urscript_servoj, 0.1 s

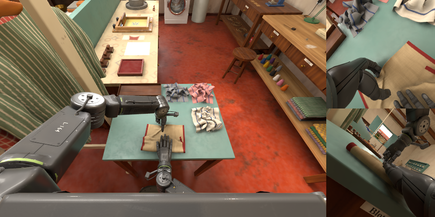R joints -10 8 -55 85 -75 -54 96, 351 4 769, 47 2 -88, 88 -6 47, 24, tips 43 88 62, 22 121 81, 3 129 86, -14 121 82, -34 104 70. L joints 67 9 -108 68 71 -60 64, 467 1 826, -54 4 -84, -84 6 54, 40, tips 13 -13 104, 20 -65 106, 5 -65 105, -8 -34 56, -18 -33 50. Torso joints 838. Base. Head 0 54. Camera 125 0 1498, 58 0 -81, 0 -100 0
servoj([-0.1796, 0.1417, -0.9538, 1.4900, -1.3130, -0.9440, 1.6837]) # right
rq_move(179) # right
set_thumb([0.043, 0.088, 0.062]) # right
set_index([0.022, 0.121, 0.081]) # right
set_middle([0.003, 0.129, 0.086]) # right
set_ring([-0.014, 0.121, 0.082]) # right
set_little([-0.034, 0.104, 0.070]) # right
servoj([1.1723, 0.1598, -1.8921, 1.1797, 1.2368, -1.0509, 1.1140]) # left
rq_move(128) # left
set_thumb([0.013, -0.013, 0.104]) # left
set_index([0.020, -0.065, 0.106]) # left
set_middle([0.005, -0.065, 0.105]) # left
set_ring([-0.008, -0.034, 0.056]) # left
set_little([-0.018, -0.033, 0.050]) # left
set_torso([0.838])
set_base([0.000, 0.000, 0.0000])
set_head([0.0003, 0.9504])

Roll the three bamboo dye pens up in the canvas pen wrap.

servoj([-0.1789, 0.1408, -0.9542, 1.4876, -1.3141, -0.9444, 1.6841]) # right
rq_move(181) # right
set_thumb([0.041, 0.088, 0.062]) # right
set_ring([-0.015, 0.121, 0.082]) # right
set_little([-0.033, 0.104, 0.070]) # right
servoj([1.1707, 0.1585, -1.8921, 1.1765, 1.2393, -1.0515, 1.1110]) # left
rq_move(126) # left
set_index([0.020, -0.067, 0.106]) # left
set_little([-0.018, -0.032, 0.051]) # left
set_base([0.000, 0.000, -0.0001])
set_head([0.0024, 0.9499])
